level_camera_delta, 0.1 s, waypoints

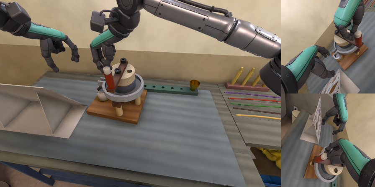R -114 229 367, -1 100 0, -88 0 47, 0, tips 16 56 118, 25 58 126, 5 43 119, -9 40 59, -21 39 53. L -260 216 388, 0 100 1, -48 1 -88, 60, tips 15 -9 125, 24 -84 126, 6 -84 125, -10 -41 66, -22 -39 59. Base. Head 8 38. Camera 539, -1 68 73, 100 1 0

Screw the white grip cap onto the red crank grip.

R499491498499499498500t499488504i500500500m500509505r500502499l500501500 L501499499500500500499t500500500i500500500m500500500r500500500l501500499 B501500500 E499500
